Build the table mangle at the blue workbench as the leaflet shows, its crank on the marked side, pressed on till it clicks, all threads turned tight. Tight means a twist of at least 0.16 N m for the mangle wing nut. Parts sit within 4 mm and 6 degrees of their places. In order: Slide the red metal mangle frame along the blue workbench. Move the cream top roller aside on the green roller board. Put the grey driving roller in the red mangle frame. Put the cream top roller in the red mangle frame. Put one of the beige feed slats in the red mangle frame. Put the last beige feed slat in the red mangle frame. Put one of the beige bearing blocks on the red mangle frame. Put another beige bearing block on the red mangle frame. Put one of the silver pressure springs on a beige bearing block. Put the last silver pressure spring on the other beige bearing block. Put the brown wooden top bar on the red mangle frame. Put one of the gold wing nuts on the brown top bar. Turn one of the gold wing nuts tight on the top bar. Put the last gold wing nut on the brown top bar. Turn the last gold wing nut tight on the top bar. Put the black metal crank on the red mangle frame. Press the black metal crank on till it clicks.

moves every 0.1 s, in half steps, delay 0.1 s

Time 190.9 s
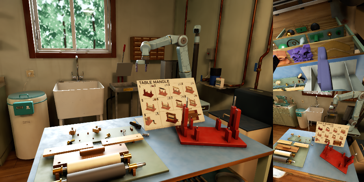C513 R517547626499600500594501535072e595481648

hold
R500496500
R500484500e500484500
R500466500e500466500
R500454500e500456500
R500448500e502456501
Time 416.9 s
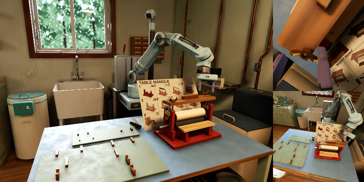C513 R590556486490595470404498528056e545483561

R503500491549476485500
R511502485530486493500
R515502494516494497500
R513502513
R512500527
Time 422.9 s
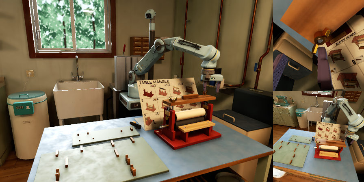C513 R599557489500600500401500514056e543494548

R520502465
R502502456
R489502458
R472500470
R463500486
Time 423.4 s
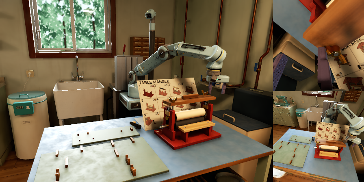C513 R601557480500600500401500514056e548505543

R458500499
R461500510
R473500518
R485498520
R487500515
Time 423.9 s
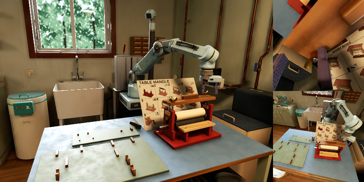C513 R592557481500600500401500514056e541498544

R480500508
R485498512
R496496518
R504498514
R503500505
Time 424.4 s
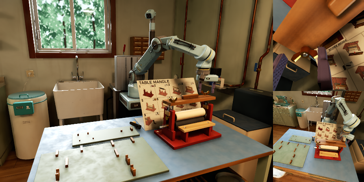C513 R589557485500600500401500514056e538492546

R500500500
hold
hold
R500500500500498500500
R502500501500496500460
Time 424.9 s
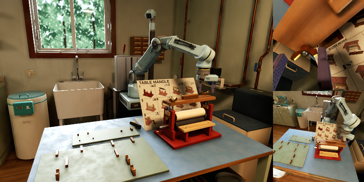C513 R589557485500600500401500513056e538492547

R502500501500498500460
R502500501500498500460
R500500500500500500460
R500500500500500500490
R500500500500500500490
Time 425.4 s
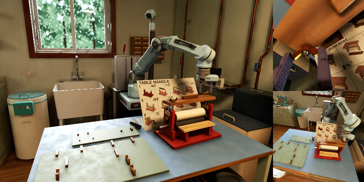C513 R590557485500600500401500512045e538492547

R500500500500500500490
R499500502500510500500
R501500504500528500500
R501500509500544500500
R503500509500554500500
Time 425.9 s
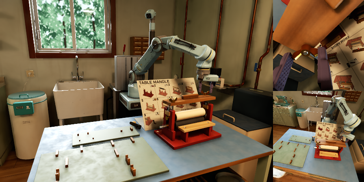C513 R590557486500600500403500525044e538492547

R505500510499558502500e517492518
R505500510499556502500e520494517
R506500508500548500500
R506500506500540500500
R505500504500536500500
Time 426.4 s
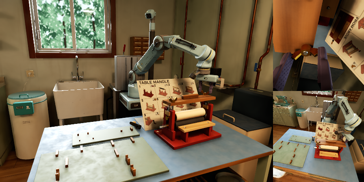C513 R591557488500600500426501567044e541490551

R505500504500534500500
R505500504500530500500
R506500502500526500500
R504500501500518500500
R502500501500510500500
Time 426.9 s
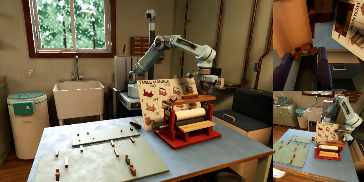C513 R592557489500600500446500584044e543490553

hold
hold
hold
hold
R498500499
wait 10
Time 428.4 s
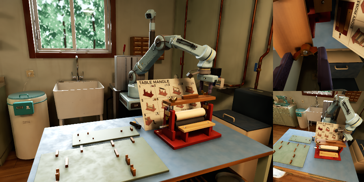C513 R593557490501600500448501585044e544489553

hold
hold
hold
hold
hold
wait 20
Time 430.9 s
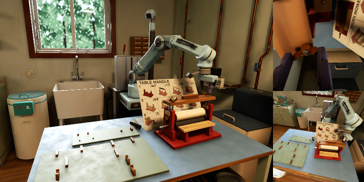C513 R593557490501600500448501585044e544489553

hold
hold
hold
hold
hold
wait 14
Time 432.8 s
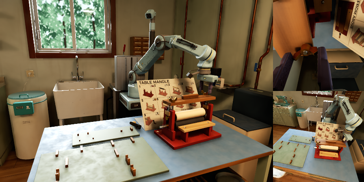C513 R593557490501600500448501585044e544489553

hold
hold
hold
hold
hold
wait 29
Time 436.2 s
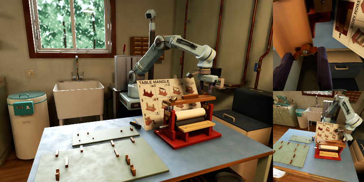C513 R593557490501600500448501585044e544489553

hold
hold
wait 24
R496500499500502500514
hold
hold
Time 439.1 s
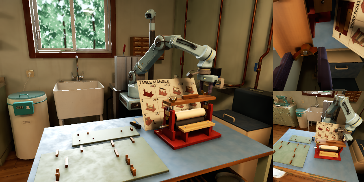C513 R593557490501600500448500585045e543489553

hold
hold
R499500502
R499498504
R499484504
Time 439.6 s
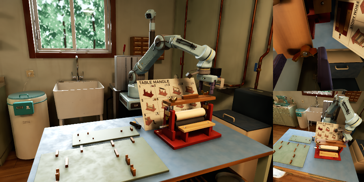C513 R592557490501600500448500586058e543489553

R497468501499500502468
R478458501498506506500
R457454503497516509500
R427458503494526513500
R406466505491532514500
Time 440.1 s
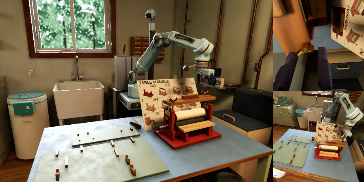C513 R585547490496600498455500590030e541485556

R387478505489536515500
R376486505487536515500
R374494507486534510500
R374496507485532508500
R374498507484530503500
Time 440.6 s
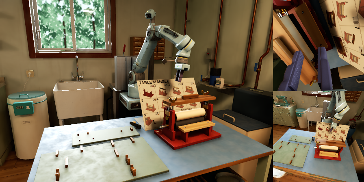C513 R553543491483598489486508599026e530473567

R378500506485526499500
R375500507485524495500
R375500507484522492500
R378504506483520488500
R380512505482520484500
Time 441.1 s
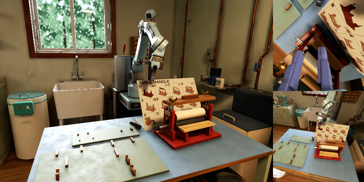C513 R520543492483596479510523597026e516464576

R387532505484518480500
R397554506483516475500
R425570503485514476500
R449580502487514477500
R465580499489512477500
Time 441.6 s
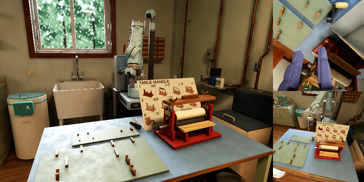C513 R494556493499594467531532590026e502462578

R475568500490508480500
R485558499491506482500e453516472
R491554501491506482500e448518472
R490556499493504483500e429524472
R487554500493504483500
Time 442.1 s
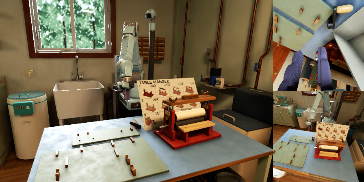C513 R488574493514590459543532584026e489467569

R489552501493504483500
R491550501495504484500
R492552499496504482500
R495558503494504481500
R503560505494504481500
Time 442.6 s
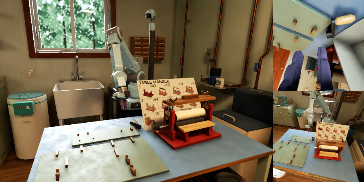C513 R485588492526585454551529581026e461478563

R522550509496502488500
R542542514
R545534517e463554479
R534526513e474544483
R518514508
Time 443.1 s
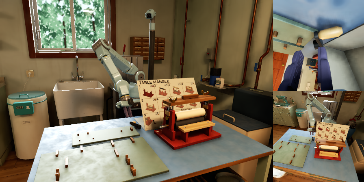C513 R493600496531581451554527580026e437498560

hold
R502500501
hold
R501502496500498500492
R509510486497498501500
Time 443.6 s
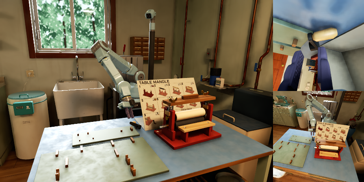C513 R494601496531581451554527580026e436501559

R516518476495498503500
R517520474495498503500
R514518477495498503500
R512520483
R509520486
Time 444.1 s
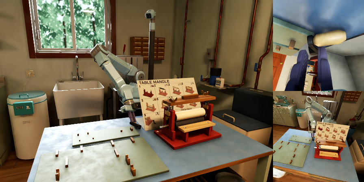C513 R498606491531580449552531580018e436507553

R504516487
R504512489
R502506494
hold
R498500499500500500482
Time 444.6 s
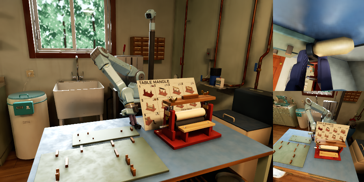C513 R499609488531580448552531580018e437511549

R500500500
hold
hold
hold
hold
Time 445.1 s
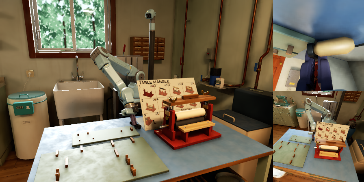C513 R499609488531580448552531580006e437511549

hold
hold
R500482500e501486509
R497464497
R483456482
R467460466
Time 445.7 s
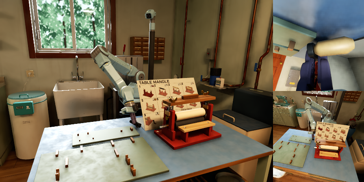C513 R499606488531580448552531580006e438508551

R456468456
R451470452
R451472450
R452472448
R454472447
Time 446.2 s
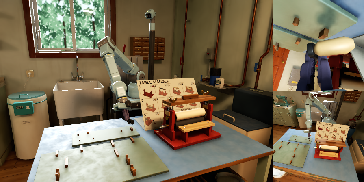C513 R488597476531580449551531580006e450495552

R463474448499504497500
R483480461504520489500
R502490475510538476500
R515492480513548468500e523498489
R514496484514552465500e521500488
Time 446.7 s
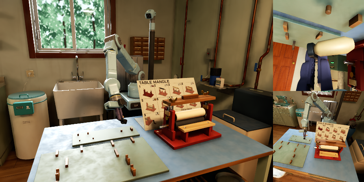C513 R481591465531579447565523573006e461491548

R516494484514552463500
R514494484515552461500
R514494484515552461500
R514496484514550463500
R516496484515550461500
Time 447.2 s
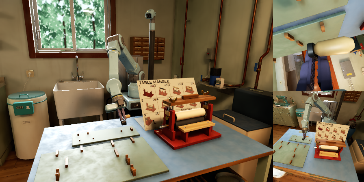C513 R485590460532576443593486533006e466491545

R516496484516550459500
R513494485516548459500
R513494485514548458500
R514494484514548458500
R514496484516548457500
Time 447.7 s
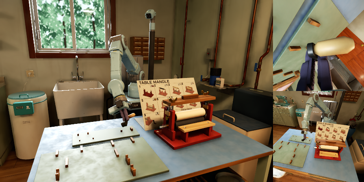C513 R490588456533572439584449485006e469492543

R514496484516546457500
R514496484516546457500
R514494484516546457500
R516494484514546456500
R516494484514546456500
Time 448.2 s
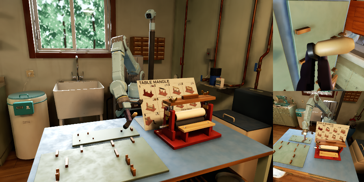C513 R494587451534568436542428445006e472493541

R514494484515544454500
R513494485516544453500e489510496
R513496485518544453500
R514496484518542453500
R514494484516542453500
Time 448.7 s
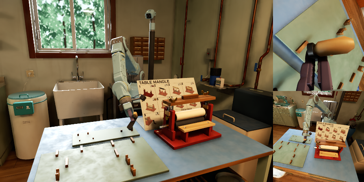C513 R498586447534564432483433428006e471495539

R514494484516542453500
R516494484516542453500
R514496484516542451500
R516494484516540451500e487514494
R515494486516538453500e489512496
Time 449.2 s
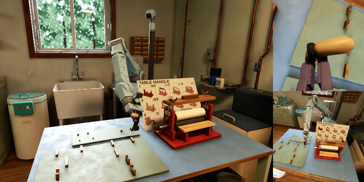C513 R502584443535560428430465437006e470498538

R518496489515536454500e500508494
R532500494511526468500e522500490
R545502498506514483500
R558504504
R562506510
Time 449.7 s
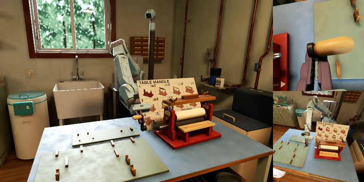C513 R509584440535557426410500457006e473499535

R557506513
R545506511
R525504506
R508502501
R500500500
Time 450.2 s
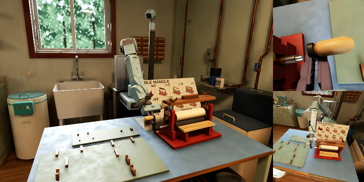C513 R522586443535557426410500457006e488497534

hold
hold
R507500504
R516500509
R522500511
R520498509
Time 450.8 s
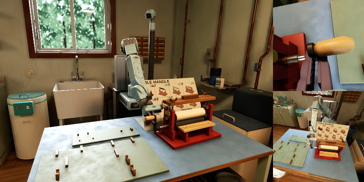C513 R524586444535557426410500457006e489496534

R511498504
hold
hold
hold
hold
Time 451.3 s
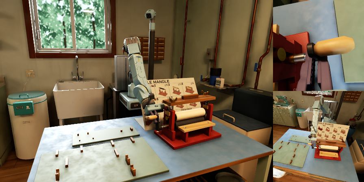C513 R526586445535557426410500457006e492495534

R506500502
R509500505
R511500506
R509500503
R509500503
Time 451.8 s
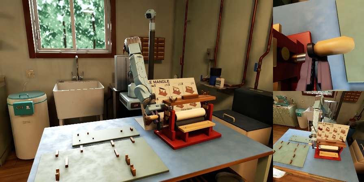C513 R528586446535557426410500457006e494495535

R509500505
hold
R508500503501500498500
hold
R506500502
R502500501
